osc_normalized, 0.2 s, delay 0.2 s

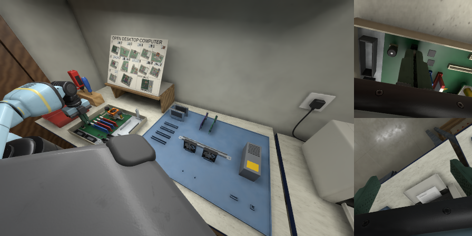R 331 -374 400, 0 0 -100, 0 100 0, 110. L 117 786 37, 0 0 -100, 91 40 0, 2. Base. Head 49 41. Camera 181 63 505, 49 56 -66, 75 -66 0

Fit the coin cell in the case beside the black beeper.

[0.000, 0.000, 0.000, 0.000, 0.000, 0.000, -1.00, 0.000, 0.000, -0.003, 0.000, 0.000, 0.000, 1.00, 0.000, 0.000, 0.000, 0.000, 0.000]
